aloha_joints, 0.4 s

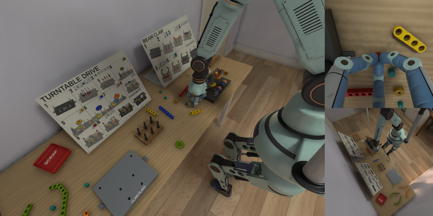R joints -7 26 127 -5 17 -48, 348 50 742, 0 0 -100, 50 87 0, 4, tips 0 -10 145, 9 4 146, -9 4 146. Torso joints 193. Base. Camera 95 562 1355, 46 -46 -76, -76 -65 -6
[-0.130, 0.460, 2.212, -0.095, 0.290, -0.831, 0.03, 0.000, -0.010, 0.145, 0.009, 0.004, 0.146, -0.009, 0.004, 0.146, 0.193, 0.000, 0.000, 0.000]

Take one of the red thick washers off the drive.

[-0.128, 0.471, 2.212, -0.097, 0.278, -0.822, 0.00, 0.000, -0.004, 0.142, -0.001, -0.001, 0.140, 0.001, -0.001, 0.140, 0.193, 0.000, 0.000, 0.000]
